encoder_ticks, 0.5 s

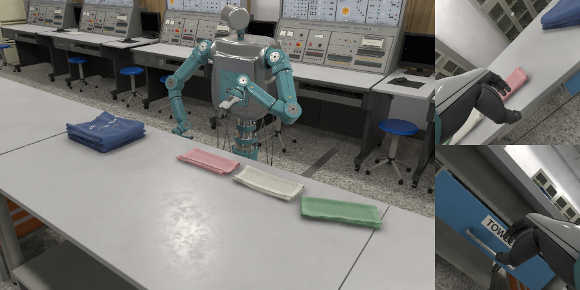R joints 36 43 -100 77 -63 -63 142, 453 -273 638, 60 1 -80, 80 2 60, 34, tips 15 22 124, 21 71 125, 4 71 125. L joints 36 36 -47 141 9 -101 57, 431 152 922, 17 0 -98, -98 1 -17, 50, tips 15 -14 124, 21 -79 125, 4 -79 126. Torso joints 284. Base. Camera 1790 1192 1598, -71 -56 -42, -62 78 0
2460,2533,912,2927,1333,1334,3659,34,15,22,124,21,71,125,4,71,125,2461,2455,1518,3651,2145,895,2694,50,15,-14,124,21,-79,125,4,-79,126,284,0,0,2048

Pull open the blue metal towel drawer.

2456,2490,915,2839,1308,1344,3706,33,15,23,124,21,71,125,4,71,125,2461,2455,1518,3651,2145,895,2695,50,15,-14,124,21,-79,125,4,-79,126,284,0,0,2048
